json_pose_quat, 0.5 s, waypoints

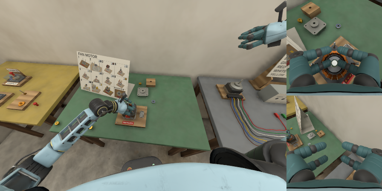R 521 -537 1238, 67 47 -57, 57 -82 0, 30, tips 19 -23 109, 19 23 109, -19 23 109, -19 -23 109. L 457 1 916, 35 -66 -67, -89 -46 0, 10, tips 19 13 109, 19 -13 109, -19 -13 110, -19 14 109. Base. Camera 126 -15 1442, 60 -10 -79, -17 -99 0
{"right": {"position": [0.521, -0.537, 1.238], "rotation": [0.139, -0.846, -0.265, -0.442], "gripper": 0.030, "thumb": [0.019, -0.023, 0.109], "index": [0.019, 0.023, 0.109], "middle": [-0.019, 0.023, 0.109], "ring": [-0.019, -0.023, 0.109]}, "left": {"position": [0.457, 0.001, 0.916], "rotation": [0.210, 0.781, -0.473, 0.349], "gripper": 0.010, "thumb": [0.019, 0.013, 0.109], "index": [0.019, -0.013, 0.109], "middle": [-0.019, -0.013, 0.110], "ring": [-0.019, 0.014, 0.109]}, "base": [0.000, 0.000, 0.000]}

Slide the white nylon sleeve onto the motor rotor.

{"right": {"gripper": 0.031, "middle": [-0.019, 0.024, 0.108], "ring": [-0.019, -0.024, 0.109]}, "left": {"gripper": 0.024, "thumb": [0.019, 0.020, 0.109], "index": [0.019, -0.020, 0.109], "middle": [-0.019, -0.020, 0.109], "ring": [-0.019, 0.020, 0.109]}}
